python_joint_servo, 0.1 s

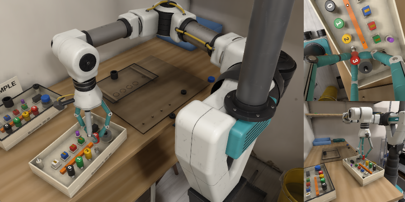R joints 96 13 -88 102 -88 92 -49, 396 97 93, 1 0 -100, 74 -67 1, 17, tips 0 -14 199, 14 9 199, -13 8 200. Torso joints 318. Base. Camera -127 376 711, 54 -55 -64, -71 -70 0
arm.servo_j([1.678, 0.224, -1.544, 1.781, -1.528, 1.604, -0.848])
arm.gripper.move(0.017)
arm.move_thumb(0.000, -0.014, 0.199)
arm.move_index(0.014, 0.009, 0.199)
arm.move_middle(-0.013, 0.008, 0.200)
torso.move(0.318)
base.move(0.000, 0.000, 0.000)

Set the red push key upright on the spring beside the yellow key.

arm.servo_j([1.662, 0.210, -1.555, 1.773, -1.546, 1.592, -0.930])
arm.gripper.move(0.002)
arm.move_thumb(0.000, -0.007, 0.197)
arm.move_index(0.004, 0.004, 0.195)
arm.move_middle(-0.003, 0.002, 0.197)
